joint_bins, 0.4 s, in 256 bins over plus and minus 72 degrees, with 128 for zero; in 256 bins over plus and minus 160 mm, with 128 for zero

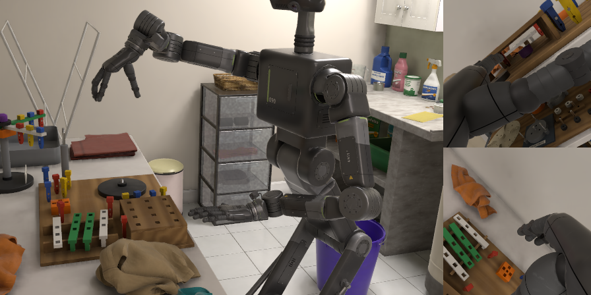R joints 102 26 -79 82 -112 86 -126, 582 -102 1214, 0 0 -100, 100 0 0, 96, tips 15 -12 123, 21 106 124, 4 106 125, -13 107 122, -28 104 102. L joints 7 31 -75 104 -66 -57 97, 334 37 778, 59 -15 -79, -77 20 -61, 96, tips 123 -19 42, 27 -143 97, 4 -154 102, -17 -144 97, -38 -123 85. Torso joints 370. Base. Camera 1096 1316 1542, -50 -81 -30, -86 51 4

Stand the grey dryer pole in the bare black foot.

128 128 128 128 128 128 128 255 128 128 128 128 128 128 128 128 128 128 128 128 128 128 128 132 115 128 116 129 132 125 255 128 128 128 128 128 128 128 128 128 128 129 129 128 128 128 128 128 128 128
